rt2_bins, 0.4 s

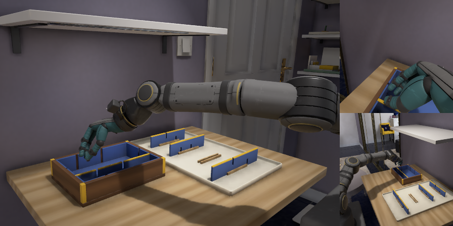R 579 455 102, 3 56 -83, 100 1 4, 11, tips 13 25 104, 18 48 105, 3 49 105. Base. Camera -19 733 360, 72 -65 -23, -67 -74 3

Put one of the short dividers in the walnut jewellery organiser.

0 166 68 128 123 130 128 180 128 126 128 128 130 128 128 130 128 128 128 128
